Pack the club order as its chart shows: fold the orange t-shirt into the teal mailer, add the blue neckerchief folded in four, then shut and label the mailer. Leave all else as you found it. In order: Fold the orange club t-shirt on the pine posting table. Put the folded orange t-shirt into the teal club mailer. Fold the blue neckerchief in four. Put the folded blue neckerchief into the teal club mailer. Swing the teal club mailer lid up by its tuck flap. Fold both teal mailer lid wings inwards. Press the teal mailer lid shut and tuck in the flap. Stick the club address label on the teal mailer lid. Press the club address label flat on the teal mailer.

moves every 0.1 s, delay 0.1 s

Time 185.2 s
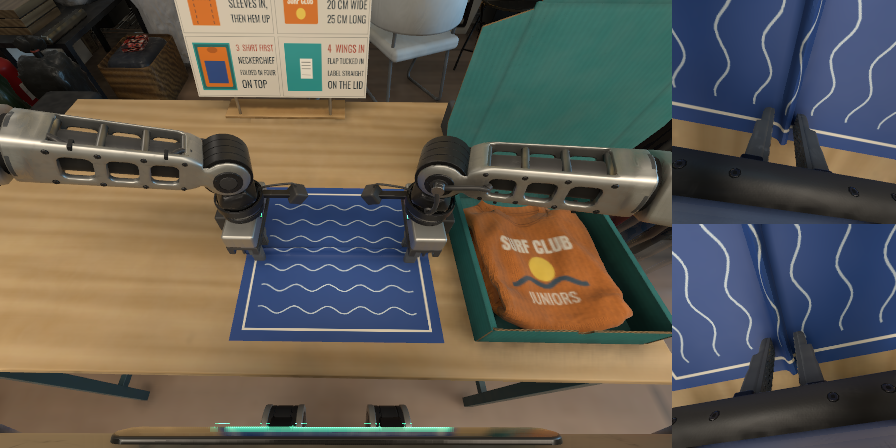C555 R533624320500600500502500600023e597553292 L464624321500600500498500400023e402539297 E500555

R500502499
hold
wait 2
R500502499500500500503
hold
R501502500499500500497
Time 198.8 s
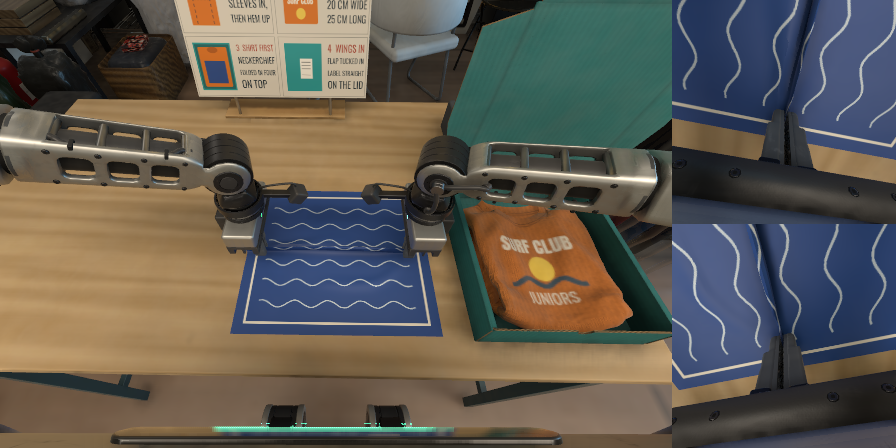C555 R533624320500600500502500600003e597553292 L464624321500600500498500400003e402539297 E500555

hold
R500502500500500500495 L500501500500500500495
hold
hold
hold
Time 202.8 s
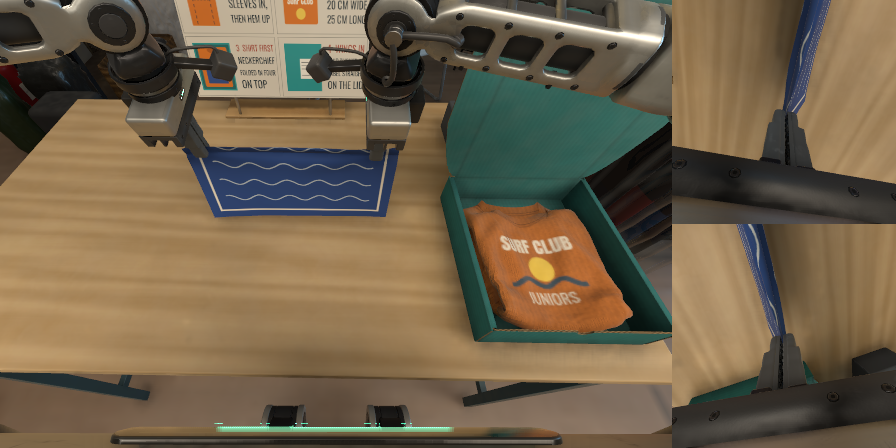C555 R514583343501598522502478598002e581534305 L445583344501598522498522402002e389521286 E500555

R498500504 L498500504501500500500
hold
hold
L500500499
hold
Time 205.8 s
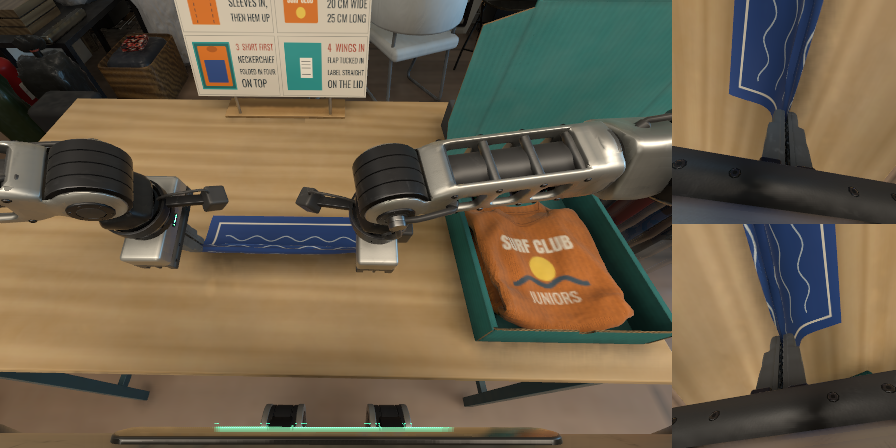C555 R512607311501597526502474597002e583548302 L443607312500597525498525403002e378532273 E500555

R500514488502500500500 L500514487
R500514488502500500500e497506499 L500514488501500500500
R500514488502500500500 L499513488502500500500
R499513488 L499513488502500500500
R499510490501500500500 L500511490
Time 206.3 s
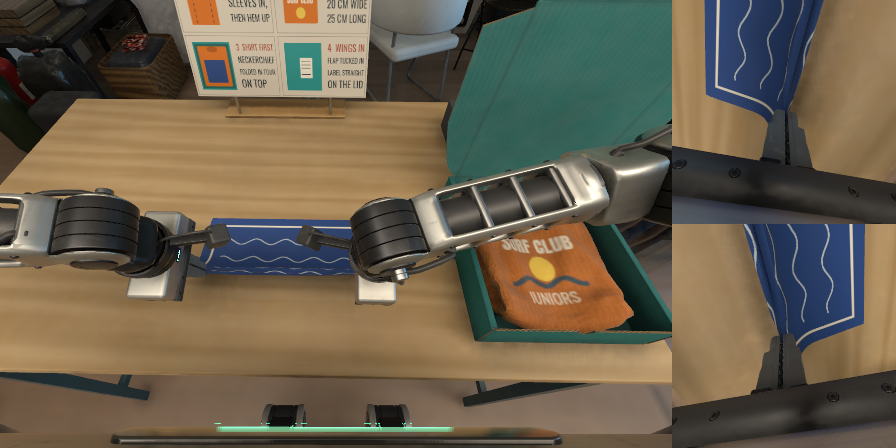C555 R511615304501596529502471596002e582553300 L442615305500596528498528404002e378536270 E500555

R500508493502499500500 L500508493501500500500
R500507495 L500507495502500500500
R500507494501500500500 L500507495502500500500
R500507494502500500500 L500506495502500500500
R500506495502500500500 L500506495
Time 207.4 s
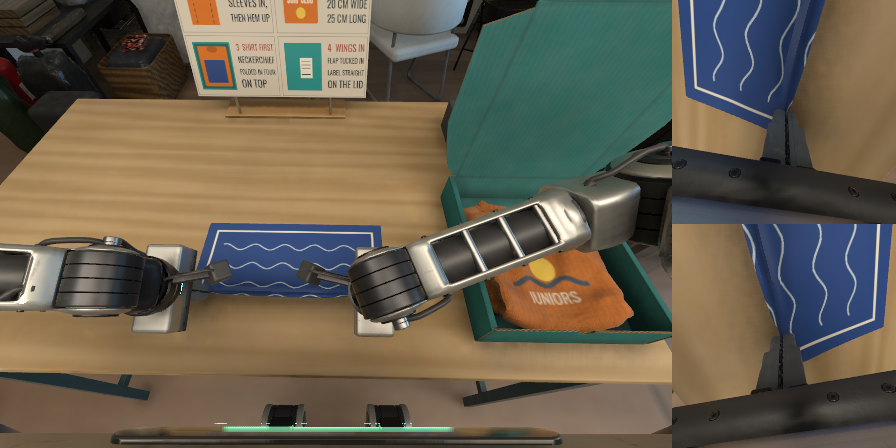C555 R511621298500595532502468595002e580558299 L442621299501595533498533405002e377540269 E500555

R500498498496500500520 L499498498496500500520
R500495496494500500500 L500496496494500500500
R500492493492500500500 L500493493492500500500
R500490492491500500500 L500490493491500500500e500489503
R500489493491500500508 L500489493490500500508
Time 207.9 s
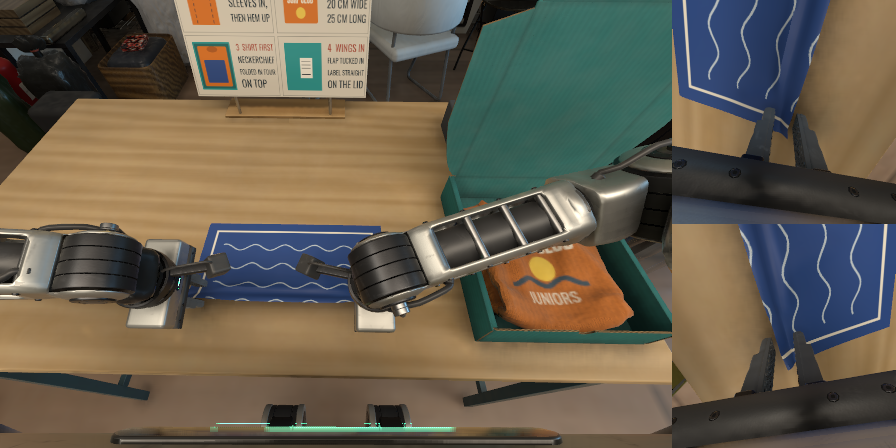C555 R511619296500597524502476597022e581557299 L442619297501597524498524403022e377538269 E500555

R500486499490500500500 L500486499490500501500
R500482505490500500505 L500482505490500501505
R500480508490500500500 L500479508490500500500
R500480508491502501500 L501480508490501500500
R498488505494508501500 L504488512494508499500
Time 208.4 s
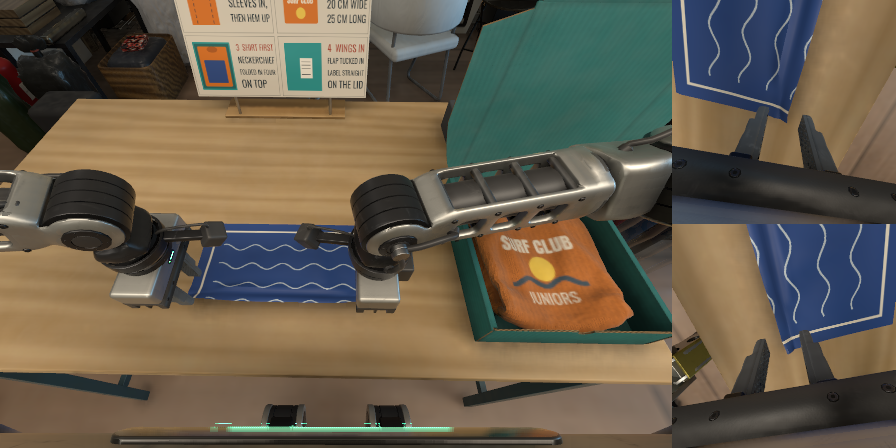C555 R511611297500600505502495600035e583552300 L442611298500600505498505400035e378532272 E500555

R497496502498514501500 L507496516498515498500
R495500499500517501500 L508500517499518499500
R496500500501518501503 L509500517499518499503
R496500500501519501500 L509500517499518498500
R495500500501519502500 L508501517499518498500
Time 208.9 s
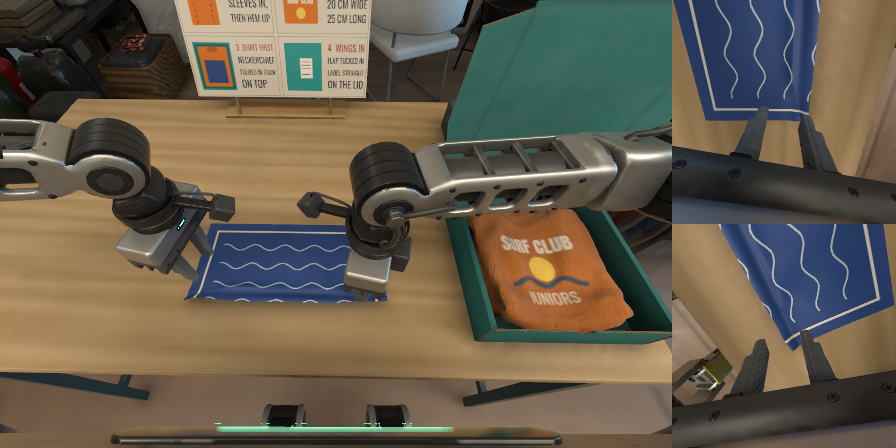C555 R509607298498600501527500596038e583552300 L446607306502600498473499404038e382530278 E500555

R495501500501518502500 L508501517500518498500e510497513
R496501500501517501500 L509500517500518498500
R496500500501518501500 L508499517499518498500
R496500500501518501503 L508500517499518498503
R496500500501518501500 L508500517500518498500
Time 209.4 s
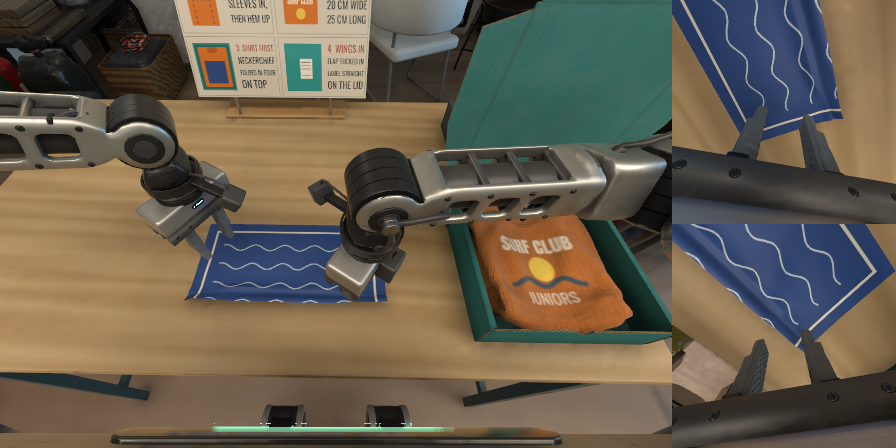C555 R507608298496600503556499583038e581555300 L450608315505600496444499417038e388530285 E500555

R495500501501518502500 L509500516500518499500
R490501500501518502500 L513501513499518499500
R484502501502518501500 L517502510498519499500
R481502501502519500500 L518503509498519499500
R482502501502519500500 L518502508498519499500
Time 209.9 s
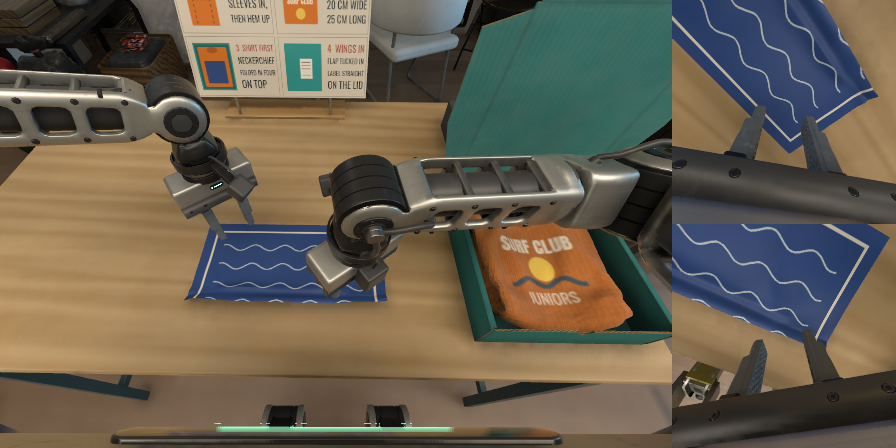C555 R502608298495600507583500556041e576559300 L457608323505599491417499444041e395531293 E500555

R482502501502519501500 L518502508498519499500e521501515
R482502501502519501500 L518502509498519499500e521500514
R482502501502519501500 L518502509498519499500
R482502501503519501500 L518502509498519499500
R483502500503519501500 L518502508498519499500
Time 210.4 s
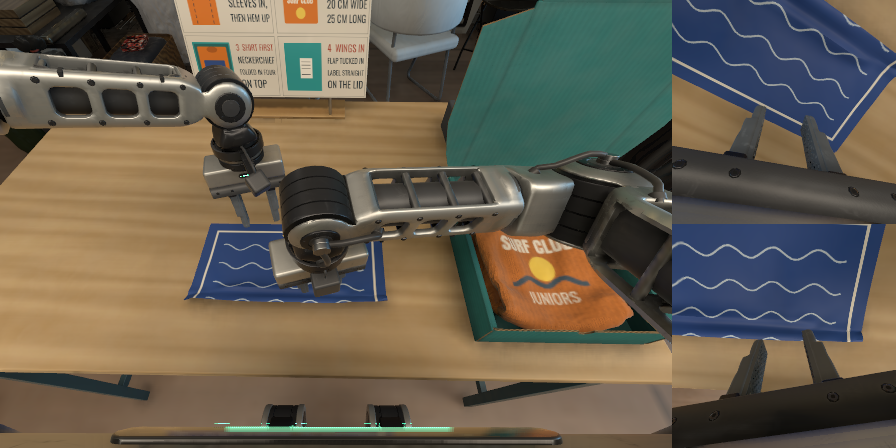C555 R492609299498599512598500522041e564564301 L467609328503599485402499478041e407532301 E500555

R483503500502517501500e479498502 L517503508498517500500
R484505501501511500500e482490506 L512505505499510500500
R486507501e486493504 L508507501
R487507501 L505508499
R487507501 L505507499501500500500
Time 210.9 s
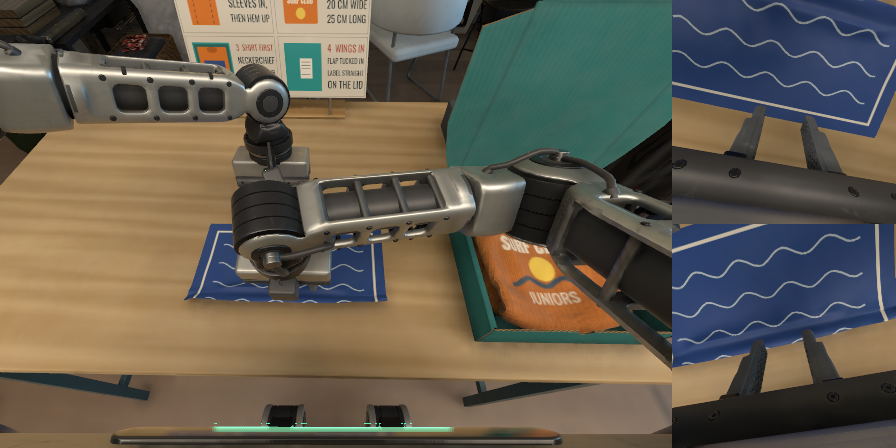C555 R483612299501599515600500497041e554563302 L475612331500598482400500502041e417535305 E500555

R487508501 L505507499
R488507501 L505507499
R493504500 L504505500
R497501500
hold
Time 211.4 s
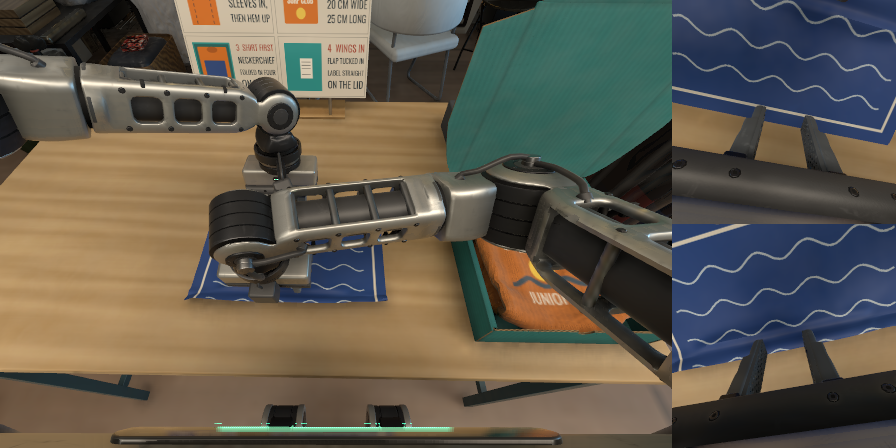C555 R477615300501599515600500498041e548564301 L477615331499599483400500502041e419537306 E500555

hold
R501505500 L500505500
R503511501 L502510500
R503514501 L502513500
R503513501 L502513500
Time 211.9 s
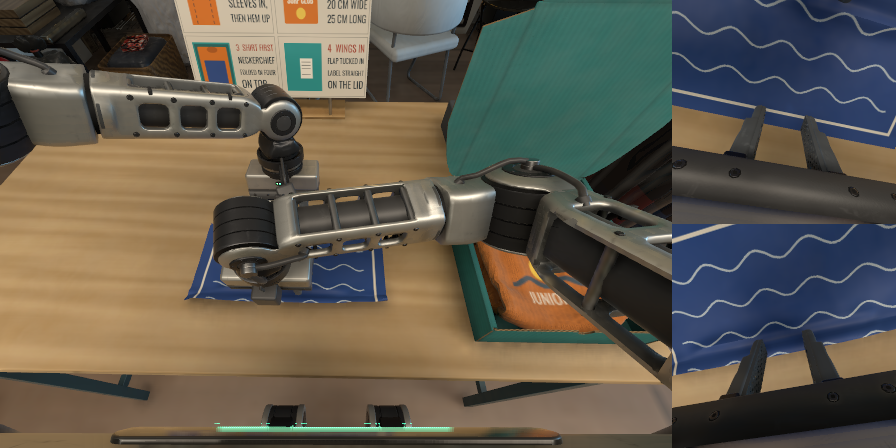C555 R477618300500599515600500498041e549565300 L478618331500599483400500502041e420538306 E500555

R501509501 L501510500
R500505501 L501505500
R500504500 L500504500
R500504499 L500504500
R500504500500500500497 L500504500
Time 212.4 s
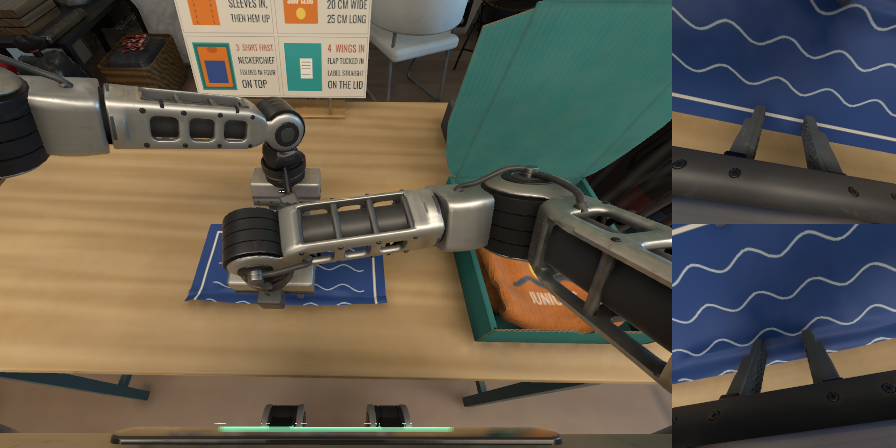C555 R478622300500599515600500498041e549567300 L478622331500599483400500502041e421541306 E500555

R500503500 L500504500
R500502500
L500501500500500500497
hold
hold
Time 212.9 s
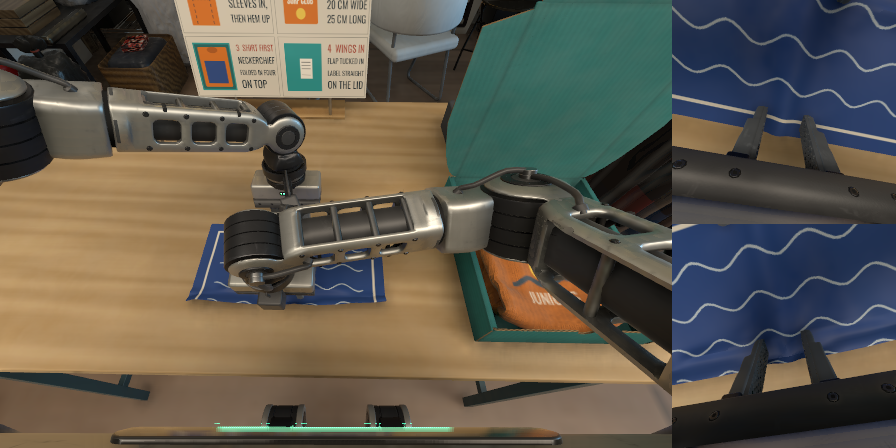C555 R478623300500599516600500498038e549567299 L479623331500599483400500502038e421542306 E500555

hold
R500502500500500500503
hold
L500501500500500500503
R500502500500500500497
hold
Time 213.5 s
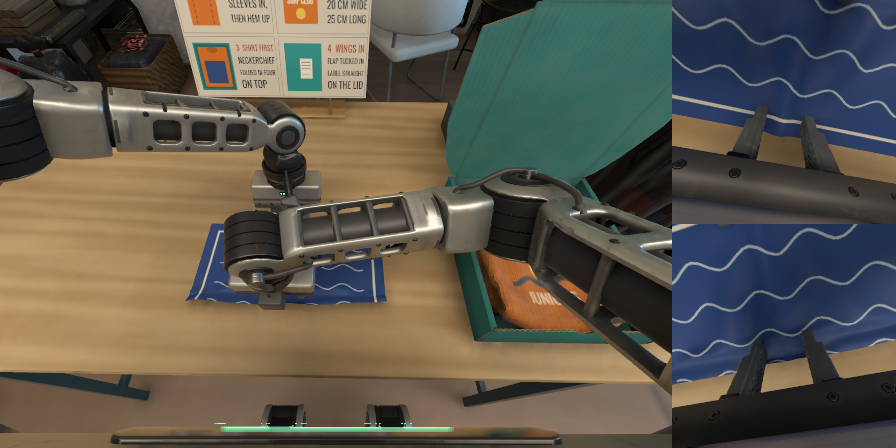C555 R478623300500599516600500498041e549567299 L479623331500599483400500502038e421542306 E500555

L499501500500500500497
R500502500500500500497 L499501500500500500495
hold
hold
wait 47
R500502500499500500496 L500501500499500500496
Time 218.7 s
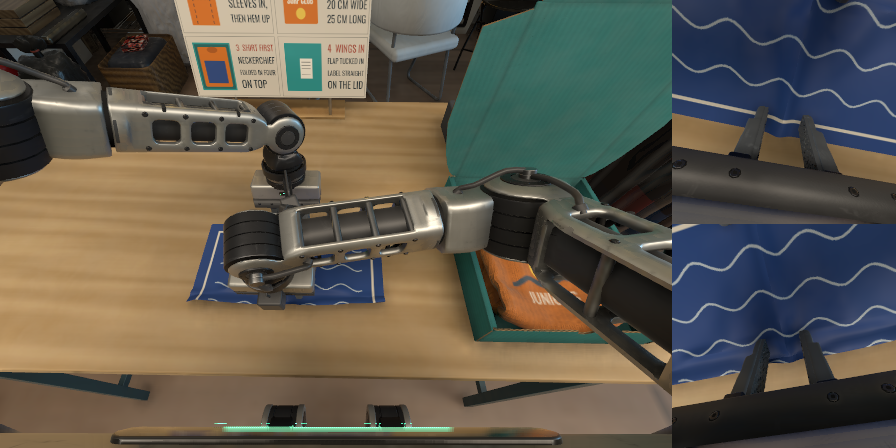C555 R478623300500599516600500498035e549567299 L478623331500599483400500502036e421542306 E500555

hold
hold
L500501500500500500497
hold
hold
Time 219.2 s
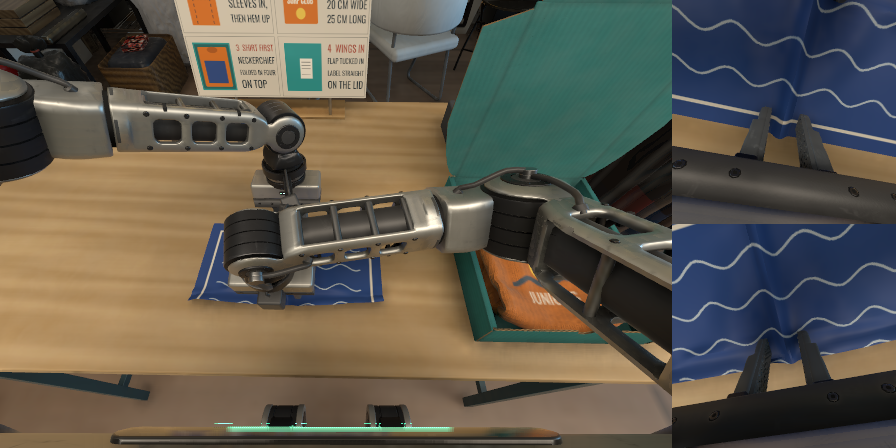C555 R478623300500599515600500498031e549567299 L479623331500598483400500502029e421542306 E500555

R501502500500500500496 L500501500500500500497
hold
hold
R500502500
hold
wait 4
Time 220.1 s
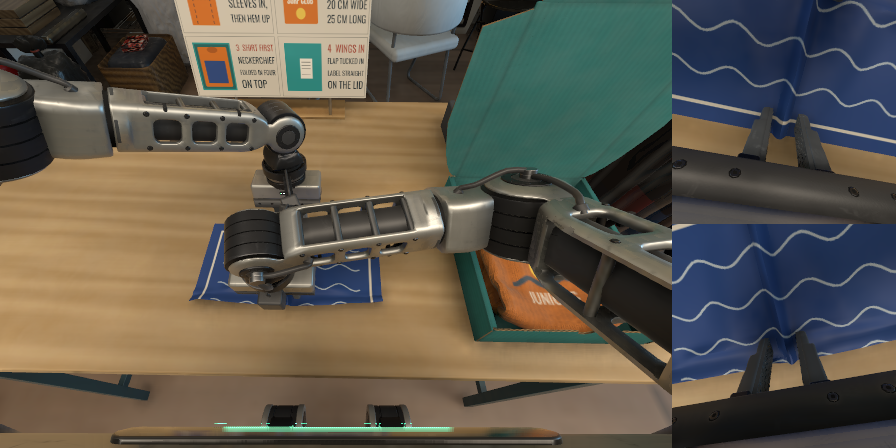C555 R478623300500599515600500498027e549567299 L479623331500598483400500502026e421542306 E500555

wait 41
R500502500500500500495 L499501500500500500497
L499501500500500500497e501497501
L500501500500500500497
hold
hold
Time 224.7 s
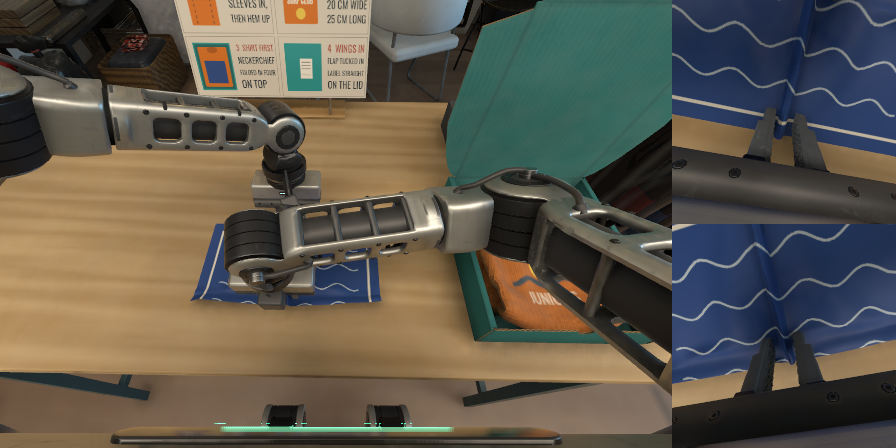C555 R478623300500599515600500498022e549567299 L478623331500599483400500502020e422541306 E500555

hold
R500502500500500500496 L500501500500500500497
hold
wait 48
R501502500500501500495 L500501500500500500496
hold
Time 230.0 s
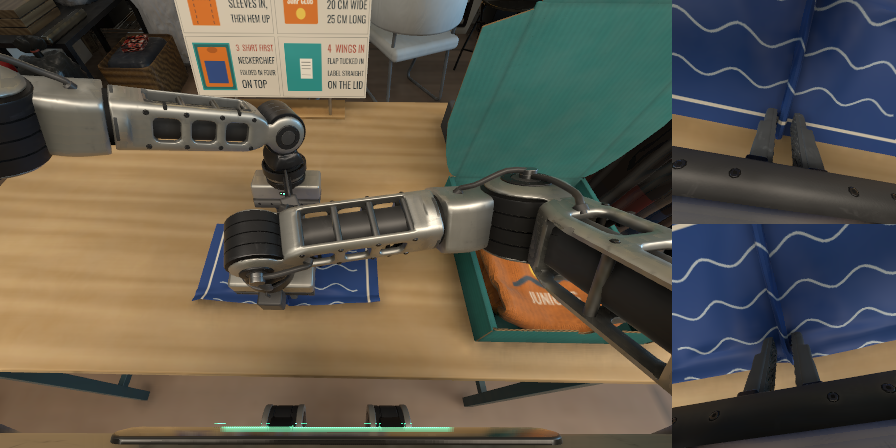C555 R478623300500599516600500498018e549567299 L478623331500599483400500502017e422541306 E500555

hold
R500502500
R500502500500500500496 L500501500500500500497
L500501500500500500497
L500501500500500500497
hold
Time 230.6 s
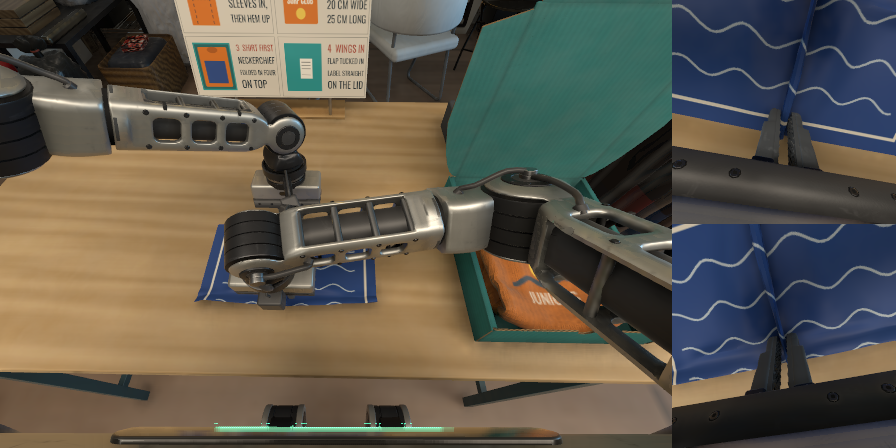C555 R478623300500599516600500498009e549567299 L479623331500599483400500502010e422541306 E500555

L500501500499500500505
hold
hold
hold
R500502500500500500497 L500501500500500500497
hold
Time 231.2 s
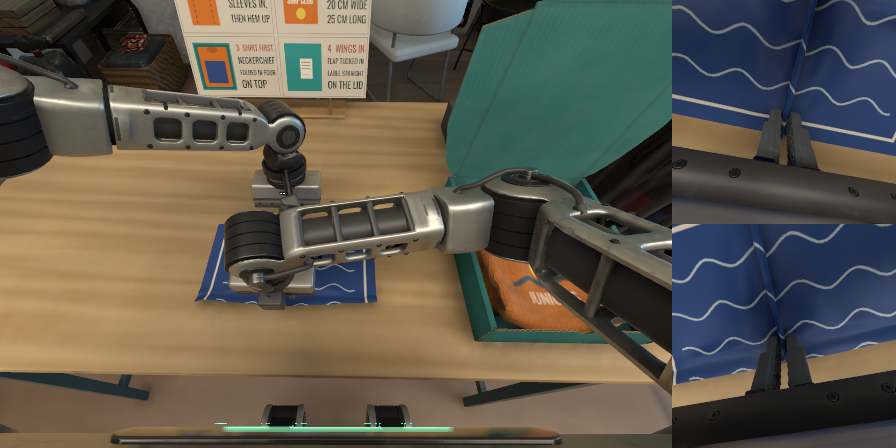C555 R478623300500599516600500498009e549567299 L479623331500598482400500502009e422541306 E500555

hold
R500502500499500500504 L499501500500500500505
R500502500499500500495 L500501500500500500495
R501502500500500499500 L500501500
hold
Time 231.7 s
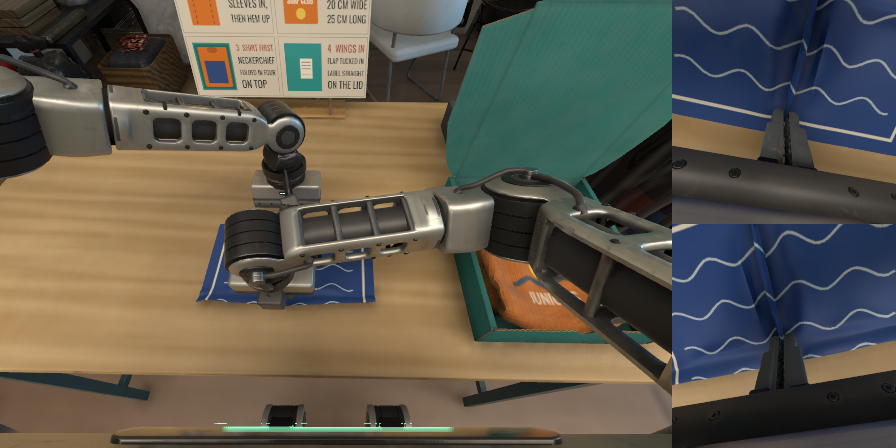C555 R478623300500599515600501498002e549567299 L478623331500598483400500502002e422541306 E500555

R500502500500500500500
hold
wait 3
R501497500 L500496500
R501492499 L500491500
R500489500 L500489500
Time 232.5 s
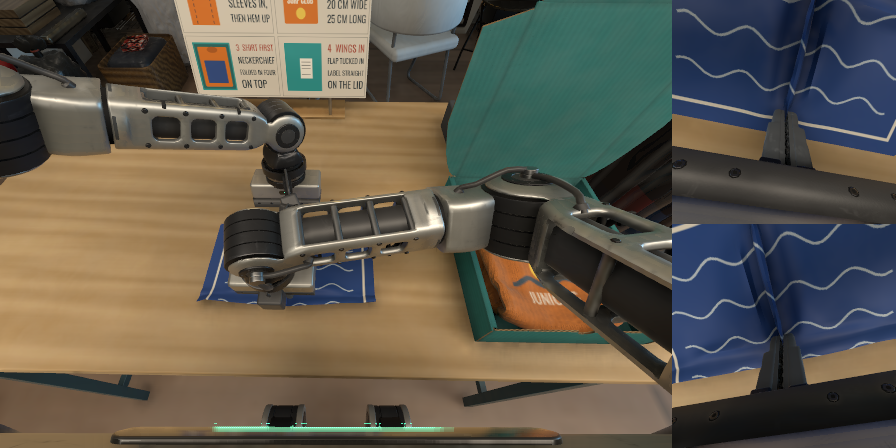C555 R478622300500599516600500498002e550567299 L479622331500598482400500502002e422541306 E500555

R500489500 L500489500
R500489500 L500488501
R500487500 L500487500
R500482500 L500482500
R500477501 L501477501
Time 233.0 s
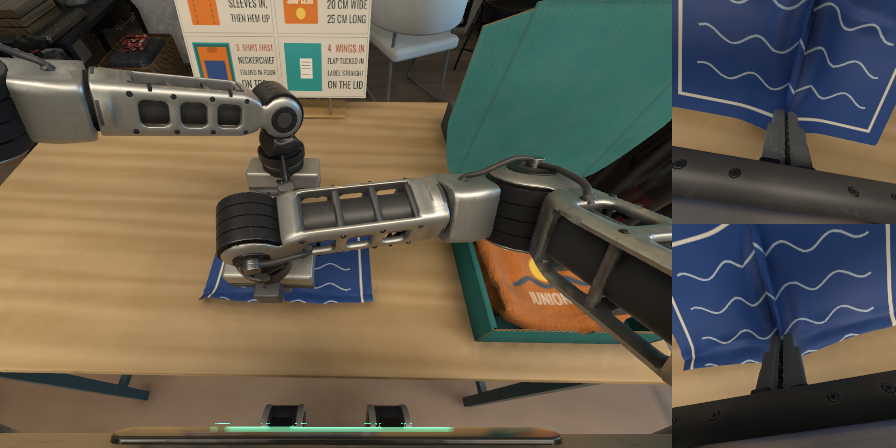C555 R478615300500599516600500498002e549564301 L478615330500598483400500502002e420538306 E500555

R501474501 L501474501
R501474501e499483508 L501474501e498484500
R501474501e499474511 L501474501e499483500
R501474501e498473510 L501474501
R501474501e499472509 L501474501
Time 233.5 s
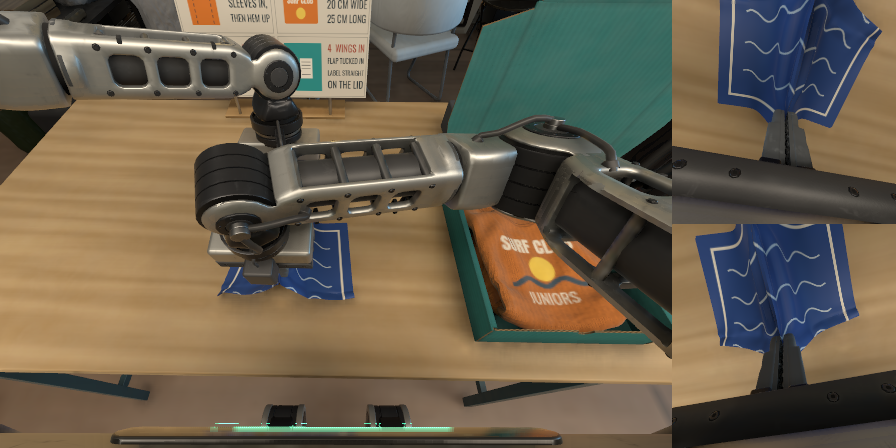C555 R478602300500599516600500498002e549556305 L479602331500598483400500502002e418530306 E500555

R501474501e500471508 L501474501
R501474501e500471507 L501474500
R501474501e500476505 L501474500
R501474501e501475504 L501474501
R501476501e501474503 L501476501
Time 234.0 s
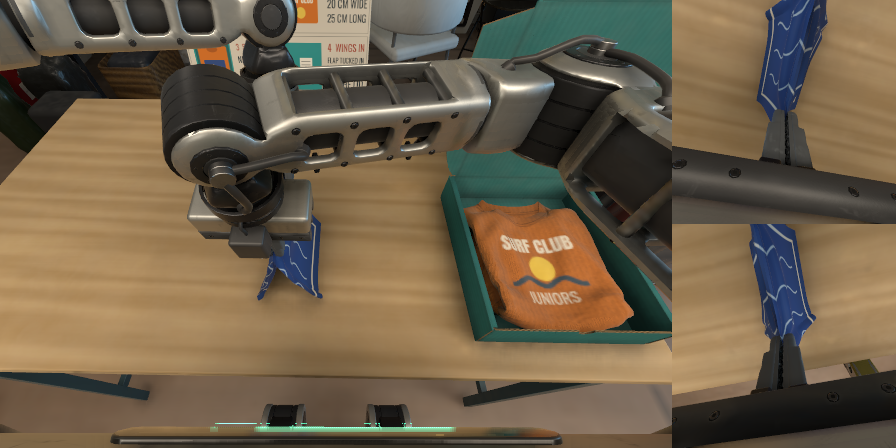C555 R479586301500599516600500498002e549540309 L480586331500598483400500502002e418523306 E500555

R501486500e499484501 L501486500
R500496500
L500500501
L500500501
R500500500
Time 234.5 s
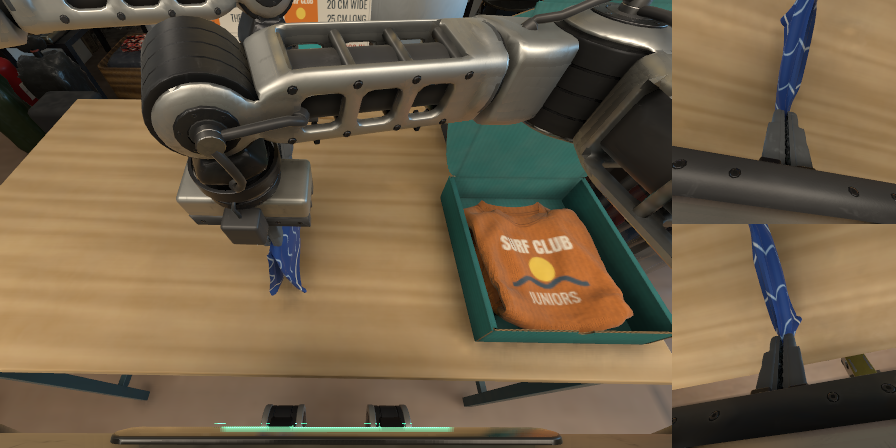C555 R479581301500599515600500498002e549533310 L480581332500598482400500502002e418520305 E500555

hold
hold
hold
hold
hold
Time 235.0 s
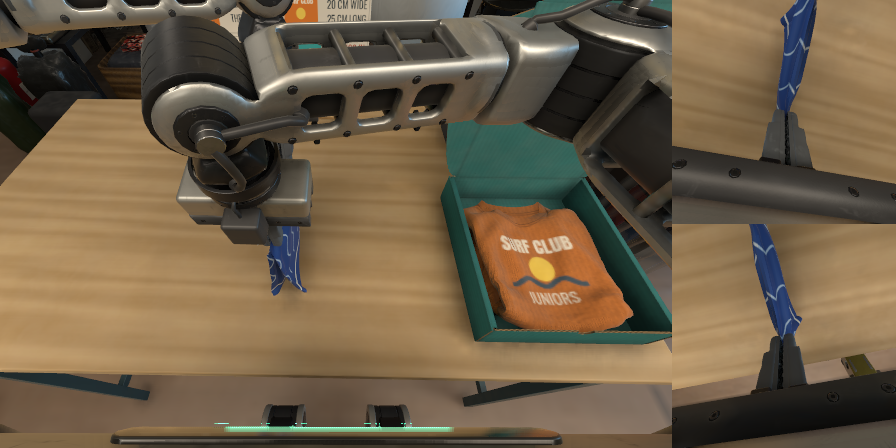C555 R479581301500599516600500498002e549533310 L480581332500598482400500502002e418520305 E500555

hold
hold
hold
hold
R507495503500493499500 L501495500500494499500
